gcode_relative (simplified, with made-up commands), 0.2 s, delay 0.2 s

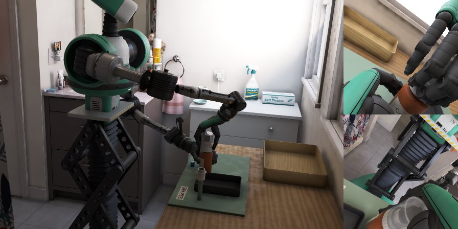R 442 -43 981, 0 1 -100, -100 8 0, 40, tips 15 20 124, 21 75 125, 4 73 125, -12 67 122, -27 68 110. L 441 -39 913, 40 -86 -33, -91 -42 -1, 45, tips 16 -15 124, 23 -74 125, 7 -75 125, -10 -43 56, -22 -42 51. Base. Camera 657 -1541 1529, -23 94 -27, 97 25 4

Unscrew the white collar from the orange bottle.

T1 G91 G1 X0.0 Y0.0 Z0.0 A0.0 B0.0 C0.0 S25.0
T2 G91 G1 X0.0 Y0.0 Z0.0 A0.0 B0.0 C0.0 S29.3
